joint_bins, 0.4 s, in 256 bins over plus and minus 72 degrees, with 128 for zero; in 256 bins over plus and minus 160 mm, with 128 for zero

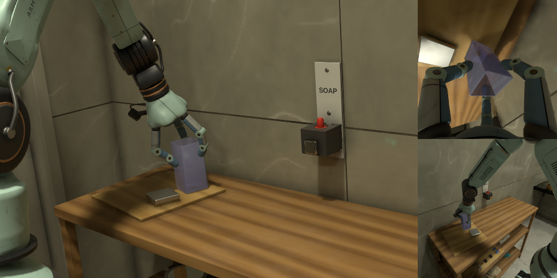R joints -23 24 111 -43 25 76, 491 154 94, 35 -11 -93, 89 -26 37, 57, tips 0 -37 145, 33 16 146, -32 16 145. Torso joints 246. Base. Camera -345 -784 448, 67 70 -25, 70 -71 -10

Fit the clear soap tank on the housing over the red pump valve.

130 120 128 139 132 113 76 128 128 128 128 129 129 128 128 128 128 128 128 128
